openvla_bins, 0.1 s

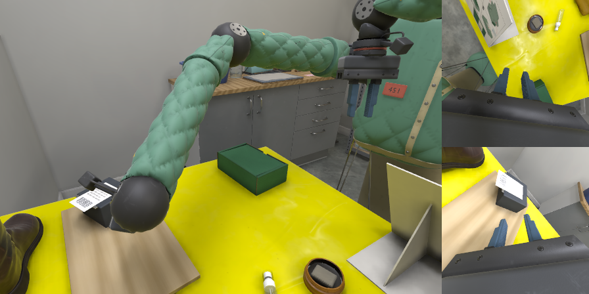R -224 125 563, -47 17 87, 20 -94 29, 36. L 323 -82 562, 0 96 28, -99 -3 10, 27. Base. Camera 1267, -1 -90 -44

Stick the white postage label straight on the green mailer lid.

107 129 130 140 124 134 84 128 128 128 128 128 128 62 128 128 128
